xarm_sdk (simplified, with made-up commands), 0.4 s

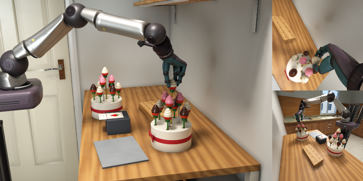R 692 -251 269, 0 -1 -100, 87 50 0, 27, tips 15 26 124, 24 68 126, 6 68 125, -10 43 56, -22 42 51. Base. Camera 289 -1302 550, 22 94 -26, 97 -24 -3
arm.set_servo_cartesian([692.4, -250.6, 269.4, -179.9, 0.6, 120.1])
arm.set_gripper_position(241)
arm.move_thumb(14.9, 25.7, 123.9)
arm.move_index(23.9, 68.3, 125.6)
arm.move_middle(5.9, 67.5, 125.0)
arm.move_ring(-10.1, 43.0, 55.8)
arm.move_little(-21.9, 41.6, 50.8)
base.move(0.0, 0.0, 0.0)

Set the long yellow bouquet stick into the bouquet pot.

arm.set_servo_cartesian([691.4, -250.9, 254.9, -179.8, 0.6, 120.0])
arm.set_gripper_position(290)
arm.move_thumb(14.7, 21.8, 124.4)
arm.move_index(24.0, 72.2, 125.8)
arm.move_middle(5.9, 71.5, 125.2)
arm.move_ring(-10.2, 43.3, 55.7)
arm.move_little(-21.1, 40.7, 51.7)
base.move(-0.1, -0.1, 0.0)
